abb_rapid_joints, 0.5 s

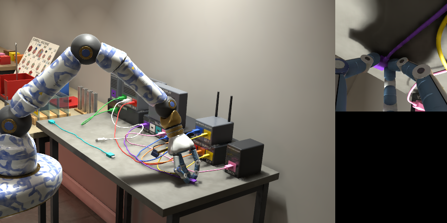R joints 36 37 9 95 -47 35 -12, 526 -363 16, 14 -47 -87, 95 30 -1, 8, tips 0 -27 145, 4 1 145, -6 1 146. Torso joints 414. Base. Camera -424 -1420 653, 59 75 -28, 80 -60 6
MoveAbsJ [36.3,36.8,9.0,95.3,-47.0,34.9,-11.6], vmax, fine, tool0;
g_MoveTo 8.1;
Set_thumb [0.0,-26.9,145.3];
Set_index [3.6,0.8,144.8];
Set_middle [-5.6,0.8,146.4];
Set_torso [414.3];
Set_base [0.0,0.0,0.0];

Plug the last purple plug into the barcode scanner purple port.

MoveAbsJ [36.2,22.2,13.2,108.8,-44.4,33.9,-16.1], vmax, fine, tool0;
g_MoveTo 36.8;
Set_thumb [0.0,5.5,127.2];
Set_index [-33.2,-19.1,104.3];
Set_middle [34.3,-19.6,102.1];
Set_base [0.2,0.1,0.0];
